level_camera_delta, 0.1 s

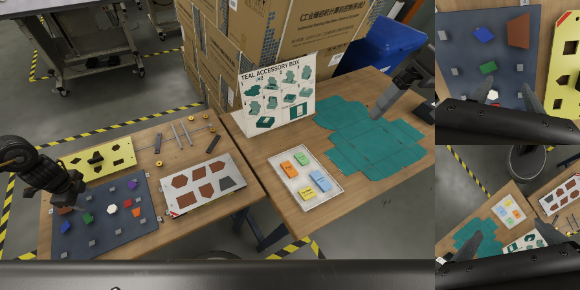R 362 259 261, 0 100 0, -100 0 0, 110. L -479 673 244, 0 100 0, -13 0 99, 60. Base. Head 0 54. Camera 743, 0 81 58, 100 0 0

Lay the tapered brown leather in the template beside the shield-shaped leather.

R500500500 L439499493500480500500 B500500500
